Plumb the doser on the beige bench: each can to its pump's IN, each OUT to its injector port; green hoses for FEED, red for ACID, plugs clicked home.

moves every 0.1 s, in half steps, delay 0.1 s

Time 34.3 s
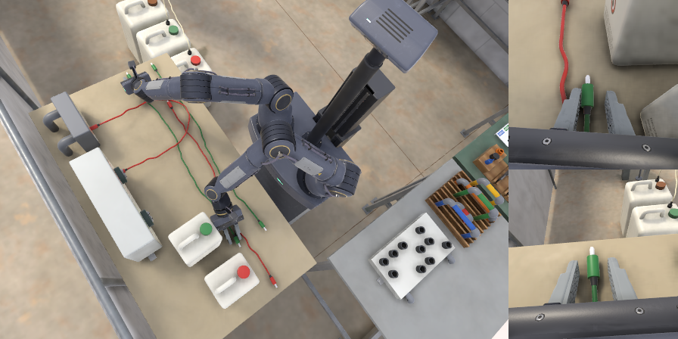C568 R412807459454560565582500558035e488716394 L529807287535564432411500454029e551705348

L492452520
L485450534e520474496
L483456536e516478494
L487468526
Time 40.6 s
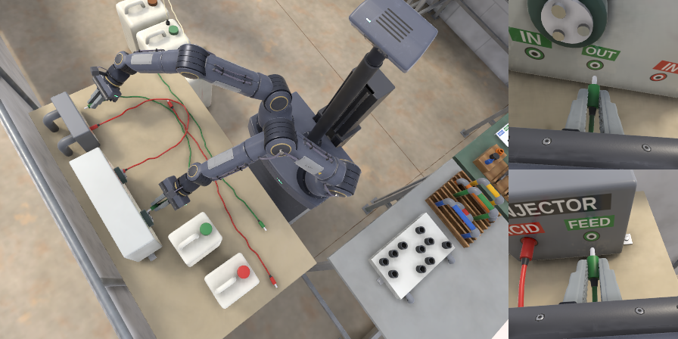C568 R383794414435561454442500582013e484716417 L453794314431563465443483580013e551704348

R488496488 L490500490
R488496488 L490498488
R490498490 L490498490
R490498492 L490498490
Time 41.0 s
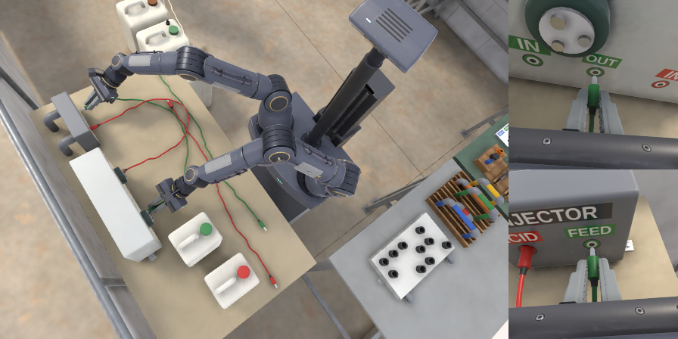C568 R380794412435560454442500582013e483719416 L451794312431564465443482580013e550705343

R490496490 L490498490
R490496488500500502500 L490498488
R486494488 L488498486
R482494486498500504500 L484498484498500502500
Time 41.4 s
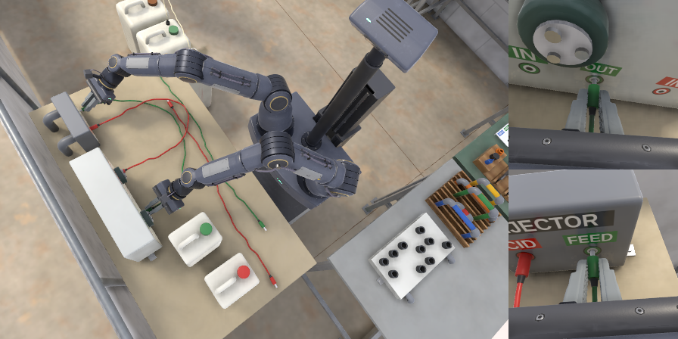C568 R378794410435560454442500582013e482721416 L448794311432564465443482580013e549706338

R480494484 L482498482498500504500
R478494483e492522492 L478496481
R471494479496502506500e492524490 L473496479498498506500
R469494477 L473496477496498506500
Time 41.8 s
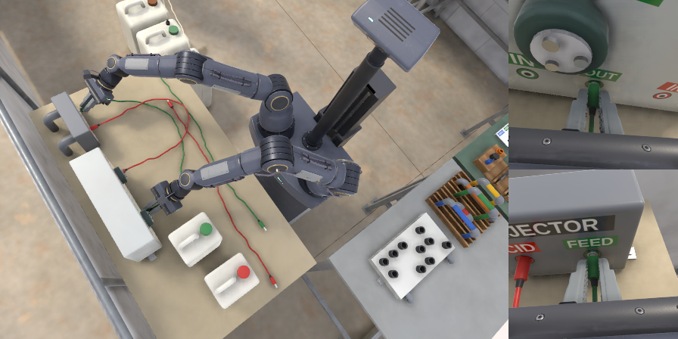C568 R377794409436561453441500581013e481724415 L447794310431564465443482580013e548708336

R467494475496502508500 L471496477
L471496475
L473496477
R484494486498502506500 L482496482498500504500
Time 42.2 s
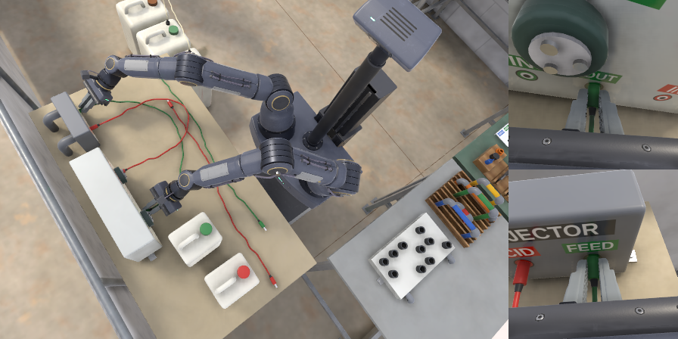C568 R376794409435560453442501581013e481725415 L447794310431564465443482580013e547709335

R494494494500502504500 L492498490498500502500
R500496498500502502500 L500498496500500502500
R506496502 L504498498500500500500
L506498498
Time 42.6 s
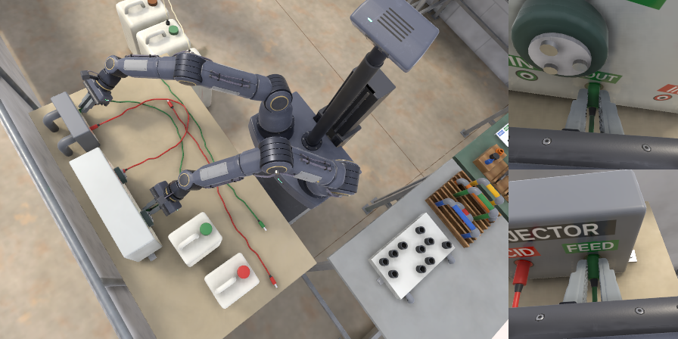C568 R376794409435560453442500581013e481722415 L447794310431564466443482580013e548707336

R504496500500500500500
hold
hold
hold
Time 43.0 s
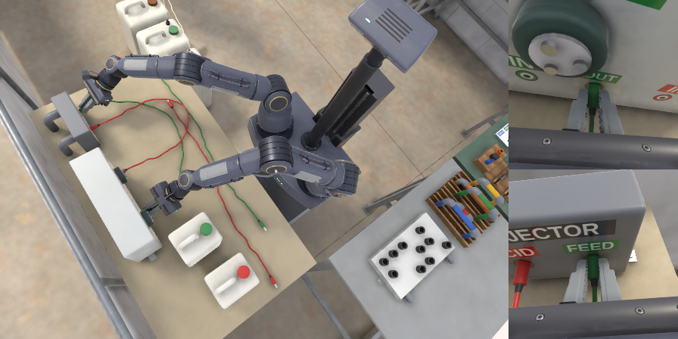C568 R376794409435560453442500581013e481722415 L447794310431564466443482580013e548707337

hold
R506496502500500500521 L506498500500498500521
hold
L506498500
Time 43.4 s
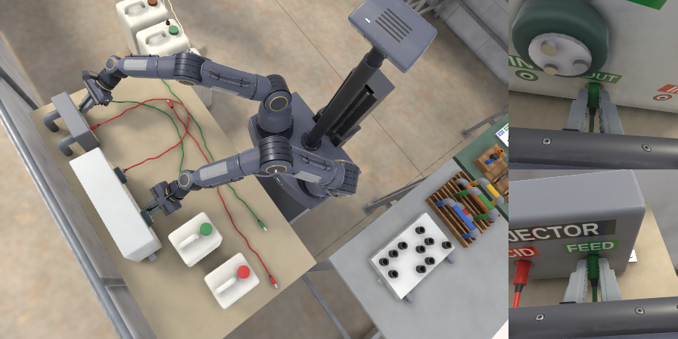C568 R376794409435560453442500581013e481722415 L447794310432564465443482580013e548707337

hold
hold
hold
R508488504 L510488502
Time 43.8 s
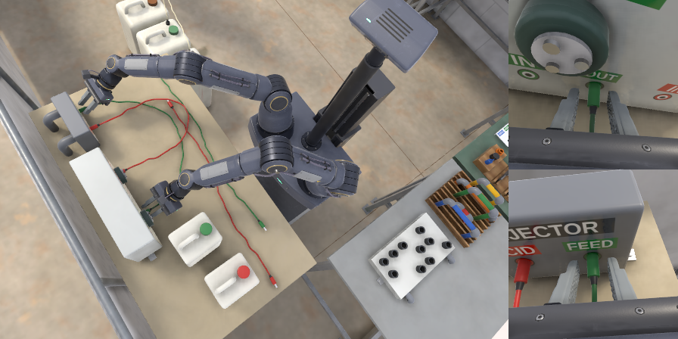C568 R377794409435560454442500582034e482722415 L447794310432564465443482580034e548707337

R520468514500502500500 L524466509
R537448525502508500500 L546444517500494500500
R551442535502514500500 L571432520498486500500
R557446543500522500500 L589432522498478498500e561434535
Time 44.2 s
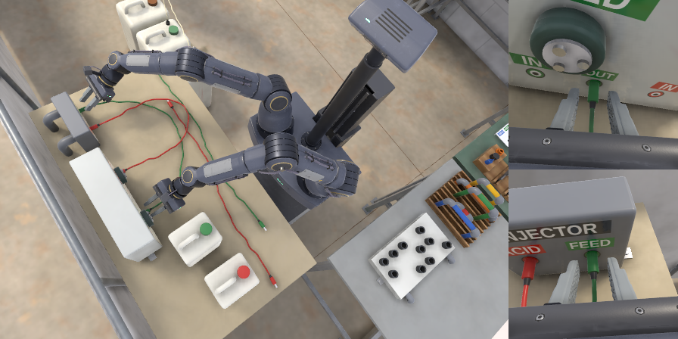C568 R381787413433561456445500584034e487711415 L453786312433564463440482578034e556697339

R561458547500528498500e548428495 L599440522498470496500e563440536
R561472547500532496500e550436493 L603452520500464496500
R561480547500536496500e550442497 L606462515500462496500
R559484547500538498500e548448501 L602468512498460496500
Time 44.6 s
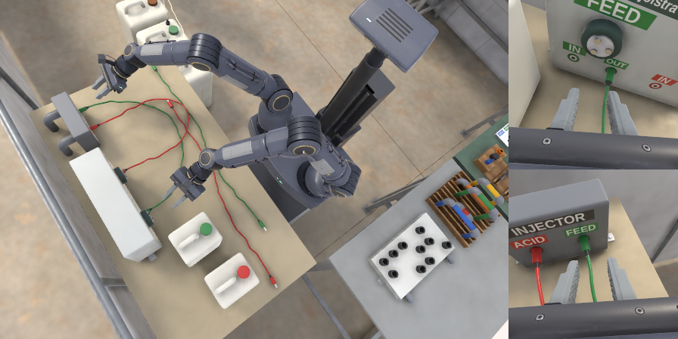C568 R394779422427561471463501593034e498696415 L473775316443565449425484564034e569686346

R559488547500540498500e546454501 L602472510498460496500
R557492547500538496500e542462499 L598480508498460496500
R555494545500538496500 L594486504500458494500
R555494543500538498500 L590490502500458494500
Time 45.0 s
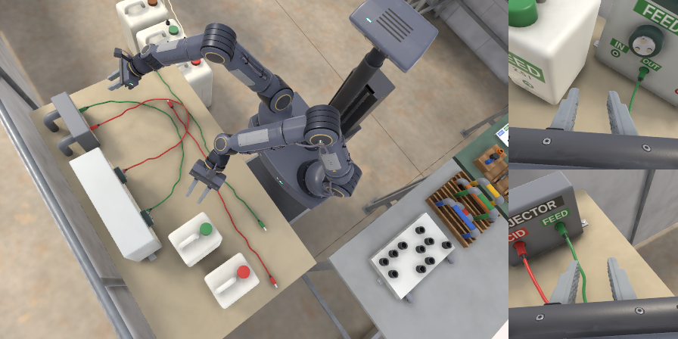C568 R405777432423563491490502600034e507688415 L493770318461565435410487541034e577681350

R555496543500540498500 L588492502500460494500
R553498543500540496500 L586496502500460496500
R551500543500538496500 L582500500500460496500
R551500543500538498500 L580504500500460494500
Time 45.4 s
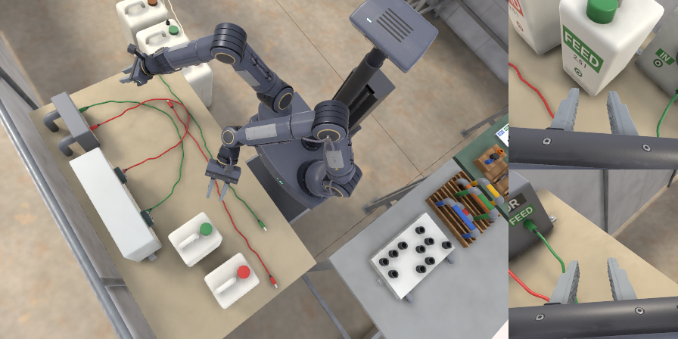C568 R416777441425564513519502598034e512684408 L511768318483566427402490514034e581679352

R551498543500538498500 L578508498500460494500
R551500541500540498500 L578512496502460496500
R553504543500540498500 L578518494502460496500
R551508541500538496500 L574522492502460494500
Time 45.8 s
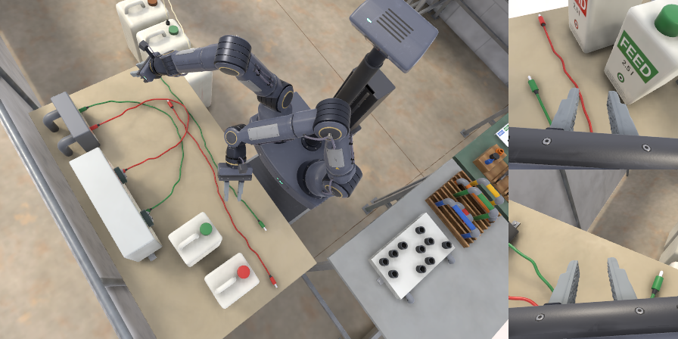C568 R427777450432566533545502589034e514686397 L527771318506567426401493486034e581679353

R551510543500538496500 L572528490502460494500
R551516545500538496500 L570536488504462496500
R549524547500538498500 L570546484504462496500
R539536547500534498500 L564558480504466496500e466518499
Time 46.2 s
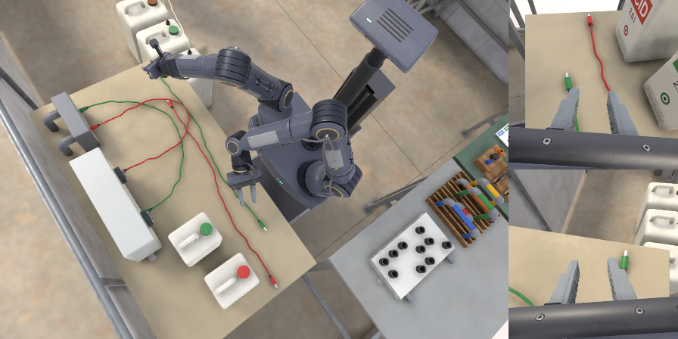C568 R437781459445567550568501574034e513689391 L541778315529568432409497459034e577681352

R527552543500528496500 L555570477502474496500
R513556534500518498500 L542568479502484498500
R502546520500508500500 L524550483502492500500
R500528510 L514530490
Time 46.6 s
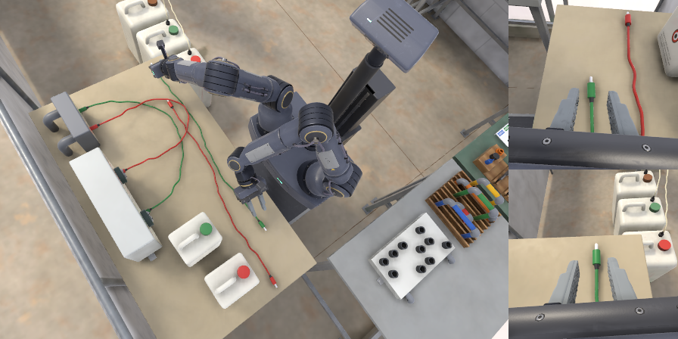C568 R441791467455568558579500561034e503699388 L551791311541568439417500444034e569686352

L506512496
L504502500
hold
hold
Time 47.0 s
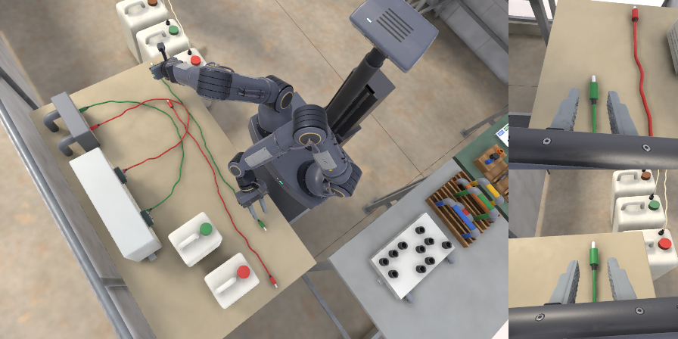C568 R441794468456568558580500560034e502700388 L552794310541568439417500444034e568687352

R496510506500502500500 L506512492500498500500
R488522516500504500500 L510524484500494500500
R483538524500506500500 L513538476500490500500
R481544526 L515544474500490500500
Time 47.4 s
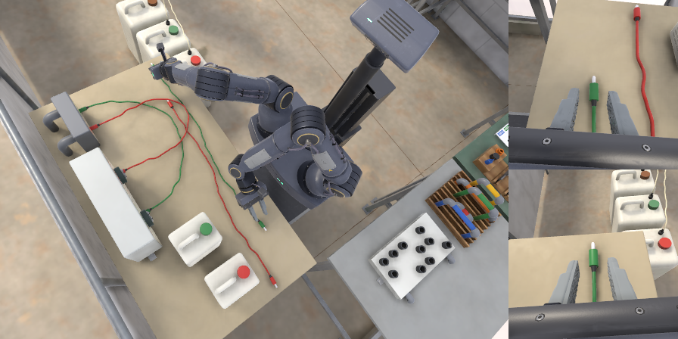C568 R439797470457568559581500559034e497705389 L553797308543568441419500442034e565690351

R485540522500504500500 L516542480500492500500
R490528514 L512532488
R496520506 L508522494
R500516504 L506518494
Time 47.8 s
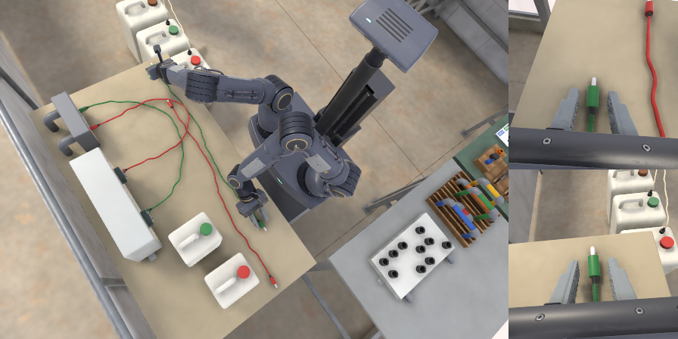C568 R436805474459568560582500557034e492712391 L555805304546568443422500438034e559695350

R500508502
hold
hold
hold
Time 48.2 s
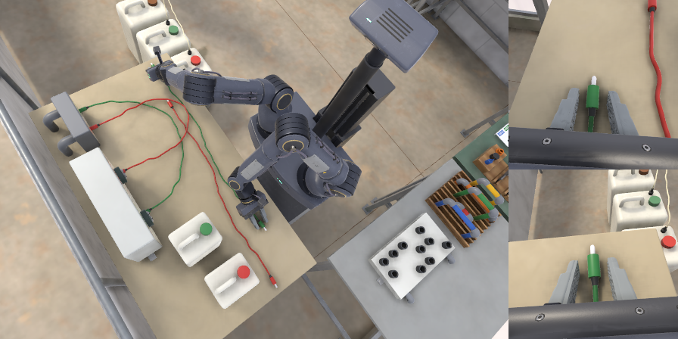C568 R436807474459568560582500557034e491713391 L555807303546568443422500438034e558696350

R504498500500500500466 L502500500500500500466
hold
hold
R502496500
hold
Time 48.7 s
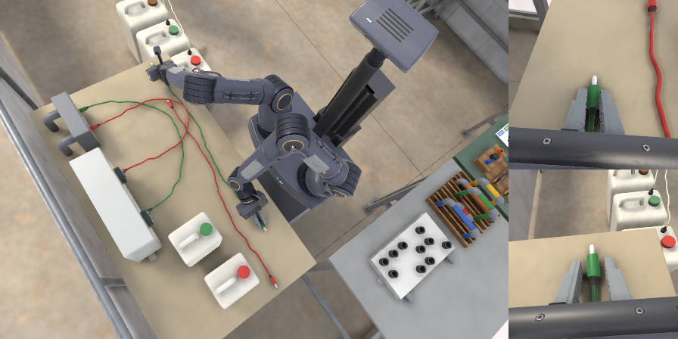C568 R436807475459568560582500557015e491713391 L555807303546568443422500438013e558696350

hold
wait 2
R504484496500498500500 L502484500
R506460488500496502500 L502458500500504502500
R509436466498490502500 L500436498498510504500
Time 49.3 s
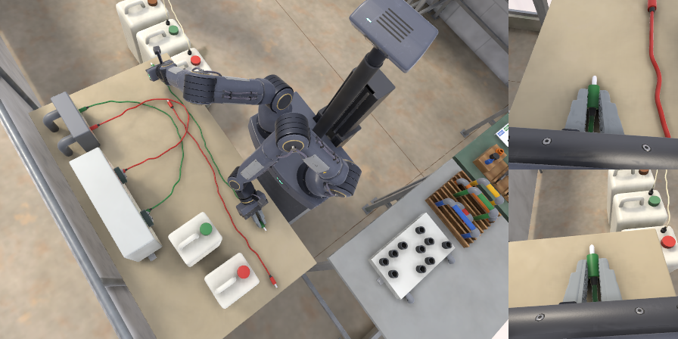C568 R436805474458568560582500558013e493710391 L555805303546568442422500438013e561693349

R516428436498484504500 L496426496494518504500
R520432409496478506500e575442452 L490428494492524506500
R522444397496474506500 L488438492492528508500
R523456393496472504500 L488448492494530508500
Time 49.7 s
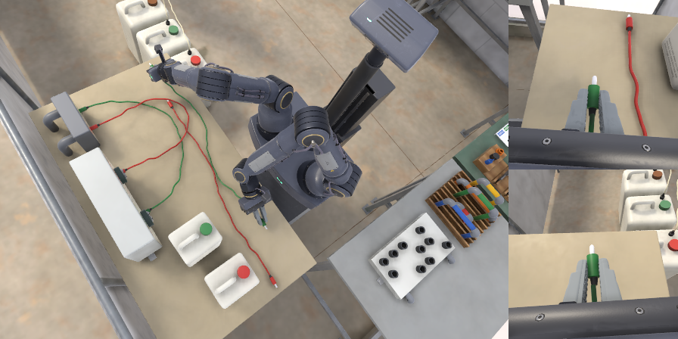C568 R439791459448568552574504568013e508697383 L553790303534567435414495450013e574683351

R525464389496470504500 L488456494494530510500
R525468385494468504500 L488462492494532512500
R525472385494468504500 L488466492496532512500
R525476383494468504500 L486470492496532512500
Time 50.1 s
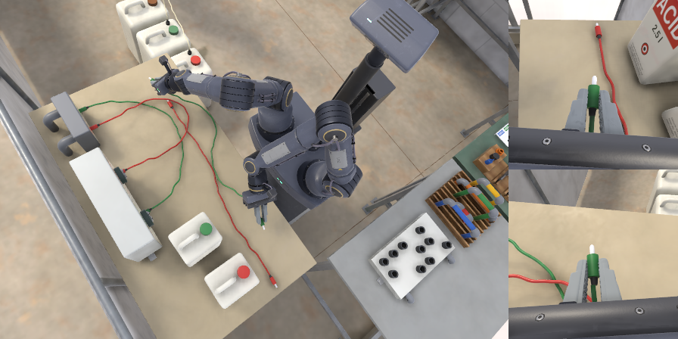C568 R443784436436568537557508582013e525691374 L550782301513567427405486471013e586676351

R527480385494470504500 L484476494496532512500
R527482381492468502500 L484482496498532512500
R529486383492468502500 L484486496500530514500
R529490383492468502500 L482488498500530514500
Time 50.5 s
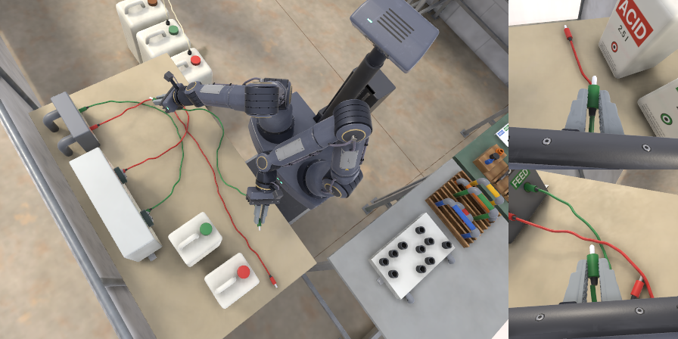C568 R448780412428567519537514592013e540687370 L547777300491566425403478493013e596673349

R529492381494468502500 L480492498500532512500
R529494383492468500500 L482494500502530512500
R531496379492468500500 L482496502504530512500e528492489
R531496387492470500500 L484496504504530512500
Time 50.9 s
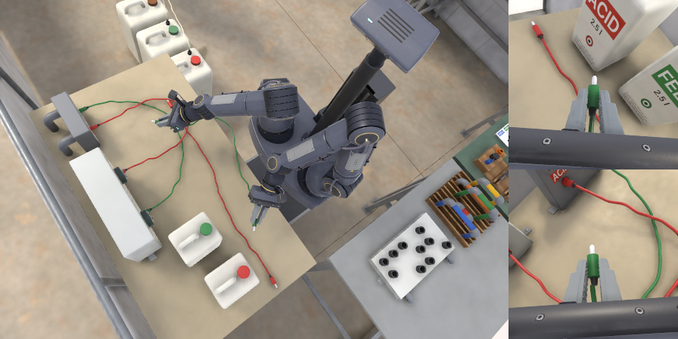C568 R454779387426567498515519597013e552686369 L542776300469565431406469514013e602671346

R528498401494472500500 L486498504504526512500
R524500411494476500500 L488500506506522510500e517494450
R520500421496478500500 L490500508506520508500e518496406
R520500427496480500500 L492500506506518506500e519502384
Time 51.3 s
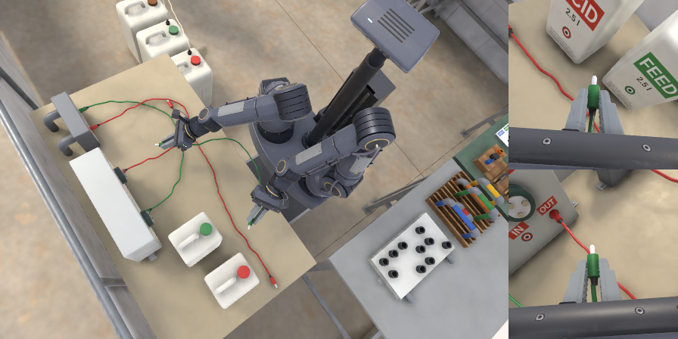C568 R459779366427566482496523597013e557686368 L539776301452565441412462529013e606670336

R520502429496480498500 L492498506506516508500e521510391
R518502430494482498500 L492498506504516508500e522514409
R516502436496482500500 L492498506504518508500e520514425
R518502436496482500500 L490500508506518506500e518516434
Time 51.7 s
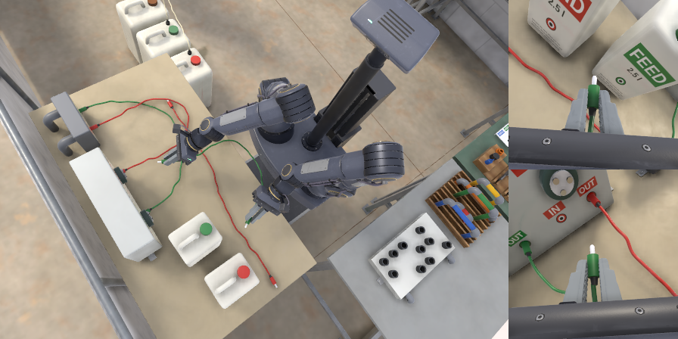C568 R462780351431566470483526595013e559686367 L537776302442564449418456538013e610672316

R518504434496482498500 L490502508506516506500e517518440
R518506432496482498500 L490504508504516506500e513522440
R516508434496482498500 L488506508504518506500e509524440
R516510430496480498500 L486512508504520506500e500528436
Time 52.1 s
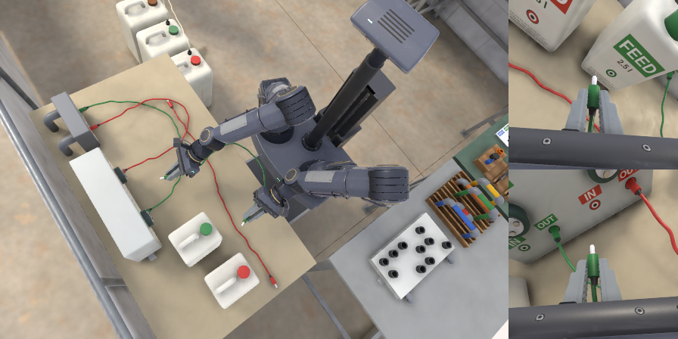C568 R465781336436566460471528592013e558688366 L535777303434563459425451546013e612676304

R518516422494478498500 L480518508504522506500e492536432
R518524412494476498500 L472530509500524506500e474546425
R520530397494474498500 L462544507498528504500e458564411
R511536396496474498500 L452554501496530504500e452584401
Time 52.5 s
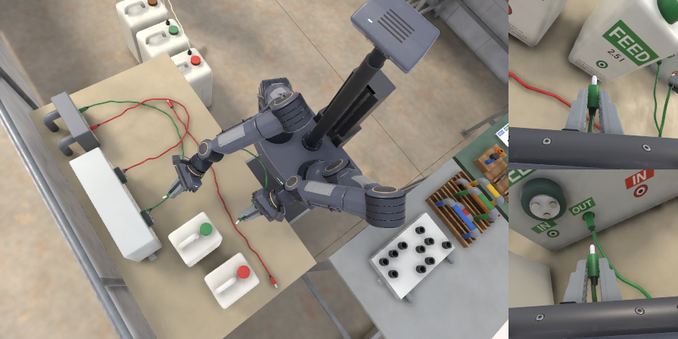C568 R469785319445565448457531585013e555693360 L530782305426561472436448557013e607686288

R498536406496478498500 L446556489494526502500e460596405
R486532428496484498500 L448548485494518502500e474590423
R479522452 L458532483496510500500e489570446
R483510476 L474514489498506500500e499540470
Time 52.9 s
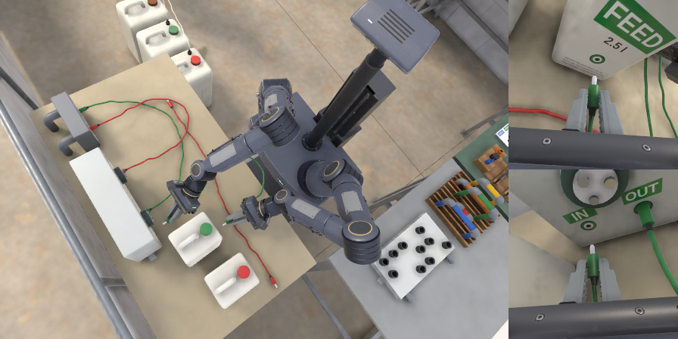C568 R467793300454564439446534577013e547700354 L519793302421559482447450568013e601703272

R492500492 L490504496498502500500
hold
L502498502
hold
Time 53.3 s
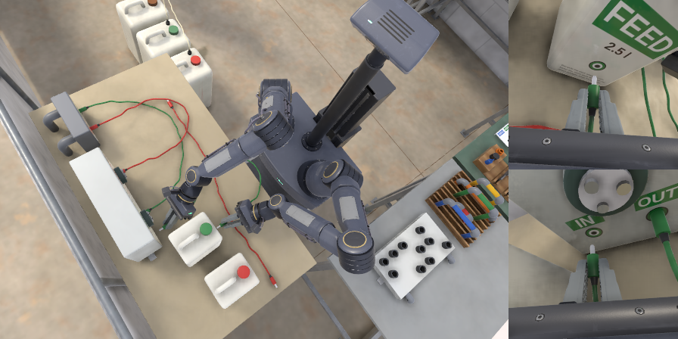C568 R466794298454564439446534577013e546701354 L517794301421559483448450569013e601705270

hold
hold
R498500506 L500498504
L498498506
hold
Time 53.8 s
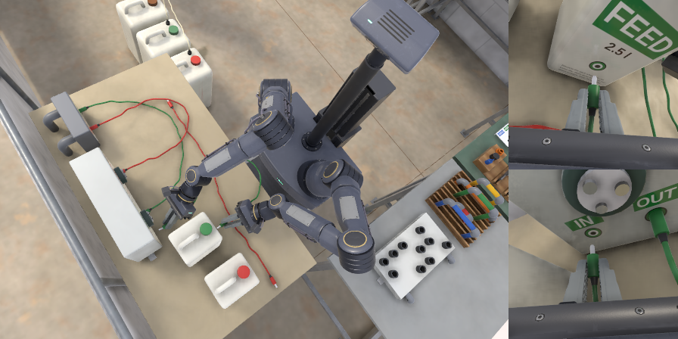C568 R465794298454564439446534577013e545701354 L517794301421559483448450569013e601705270

hold
hold
R490498496500498500500
R482500490
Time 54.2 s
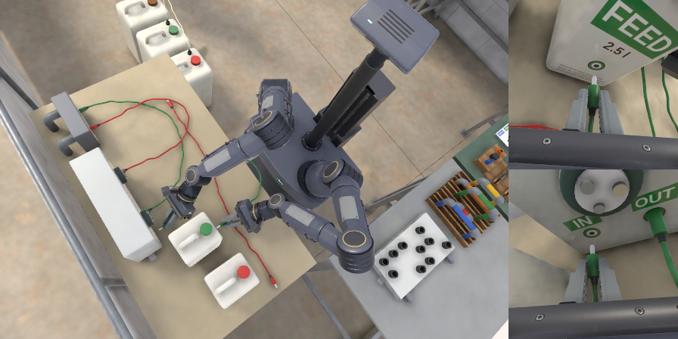C568 R465794298454564439446534577013e544701354 L516794301421559483448450569013e601705270

R480500488
R486498492
R488496494
R488496492498500500500
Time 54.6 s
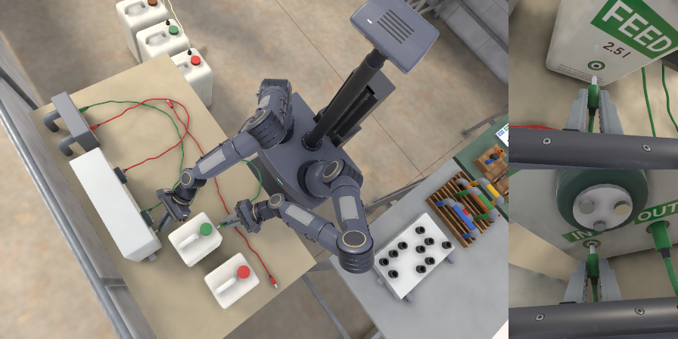C568 R461794296454564439445534576013e540702355 L516794301421559483448450569013e601705271

R488498492
R486496492498500502500
R482496488
R478496487496502504500e496516488 L500500500
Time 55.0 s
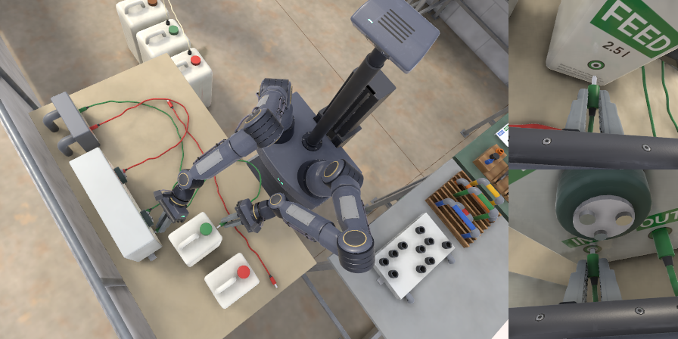C568 R459794294455565439445534576013e537702355 L517794302421559482448450569013e601705271

R480494486e498518486
R474494483
R470494481496502504500
R467494479494502506500
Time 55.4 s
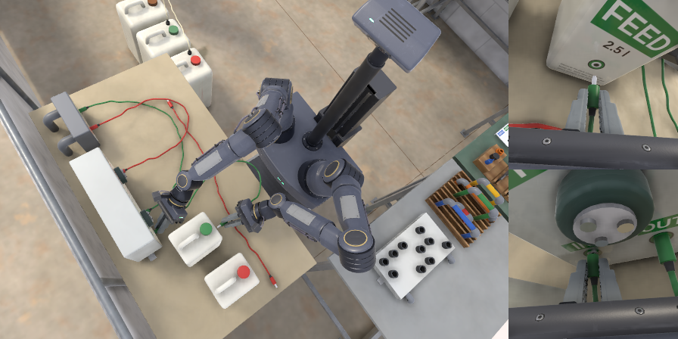C568 R458794294455565439445534576013e536703355 L517794302421559482448450569013e601705270

hold
R476492485
R482494488496502504500
R490496494498502502500
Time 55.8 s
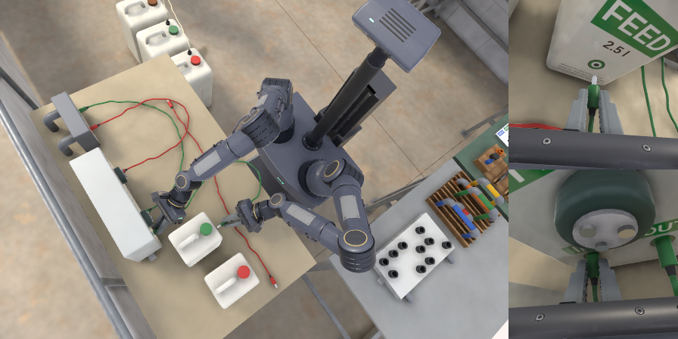C568 R458794294455565438445534576013e536703355 L517794302421559482448450569013e601705270

R496496500
R502498504498500500500
hold
R502498504
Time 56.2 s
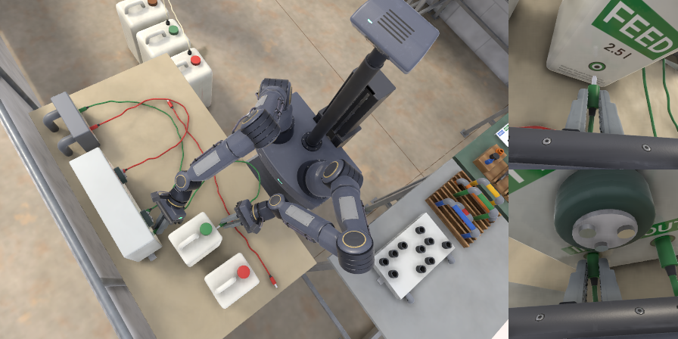C568 R458794294455564438445535576013e536703355 L516794301421559483447450569013e600705270

hold
hold
R502498504500500502527
hold
hold
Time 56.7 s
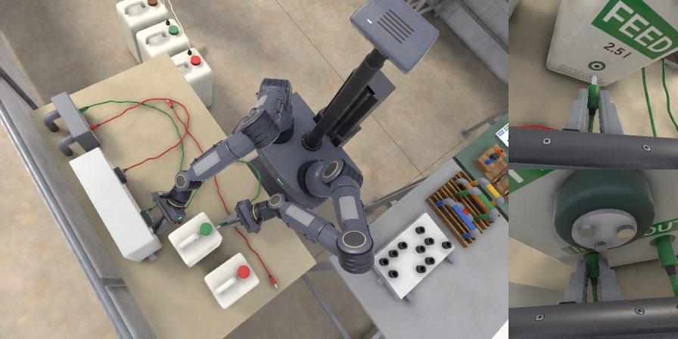C568 R458794294455564438445534576013e537703355 L516794301421559483448450569013e601705270

R504498504500500500500
hold
hold
R500494504
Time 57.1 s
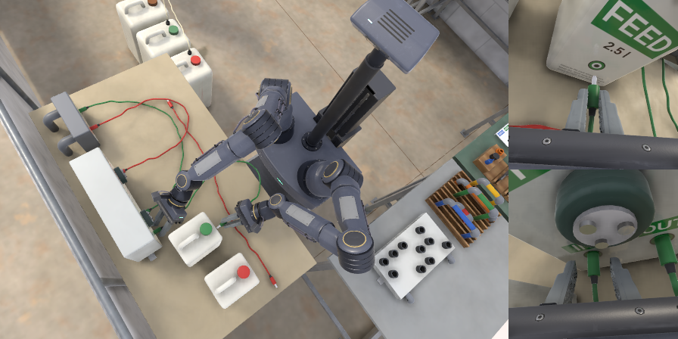C568 R459794294455564438445534576040e537703355 L517794301421559483448450569013e601705270

R508478514
R519458526
R537438539502502502500
R549428547e547432555
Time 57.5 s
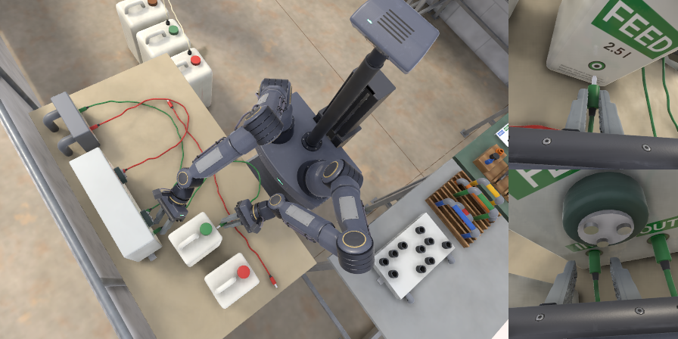C568 R461788297454564438445534576040e541695360 L516794301421559483448450569013e601705270

R559428551504504504500
R561428551506504506500
R559430541508504506500
R551438531506502506500
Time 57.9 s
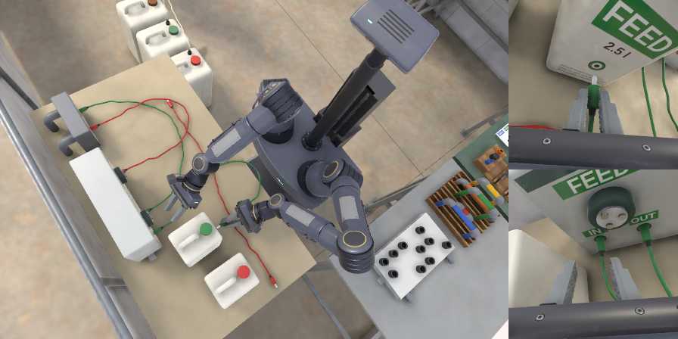C568 R473773307451565442446530579040e551681375 L517794301421559483448450569013e601705270

R540442519506502506500
R534448507506502506500
R528442501506502508500
R534442495506500508500
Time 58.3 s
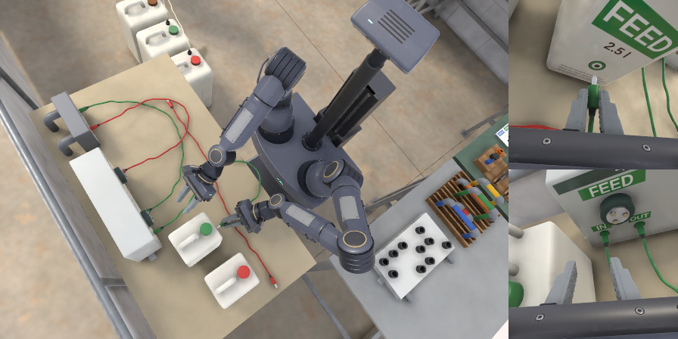C568 R481762309447565445446524581040e545674394 L516794301421559483448450569013e601705270

R542432485510498508500
R547424473512498508500
R551422461514496508500
R549428449514494510500
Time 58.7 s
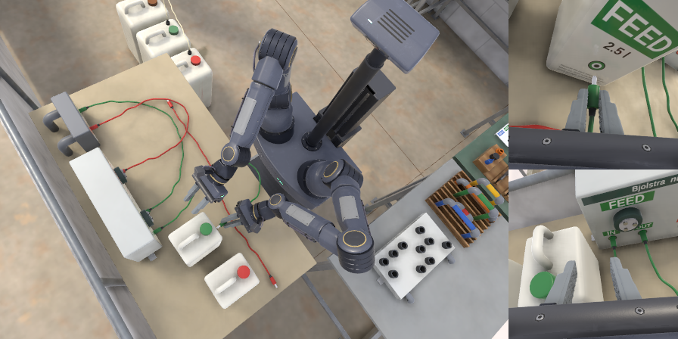C568 R489748305444566450444515582040e544672401 L516794301421559482448450569013e601705270

R543440439514494510500
R530460437514496508500
R515488442510496506500
R499514452506498504500
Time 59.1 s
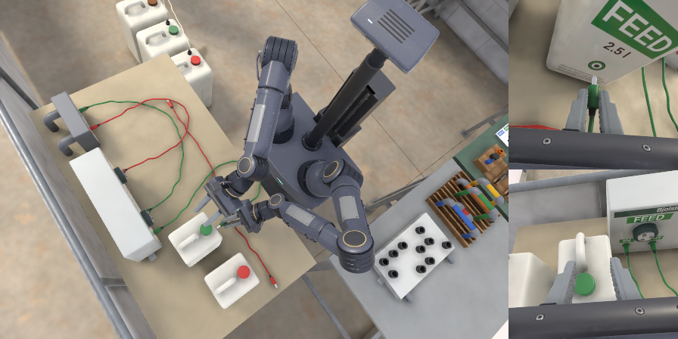C568 R497737292442568455440503580040e544675391 L517794301421559482448450569013e601705270

R489528468504498502500
R490526484
R494516496
hold
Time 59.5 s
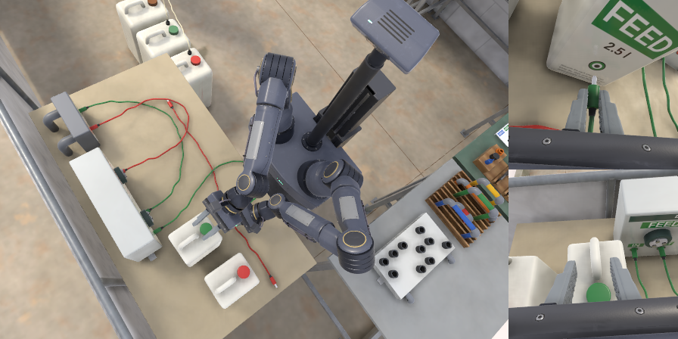C568 R495742286442569456439499580040e544678385 L516794301421559483448450569013e601705270

hold
hold
R492512496
R484526490
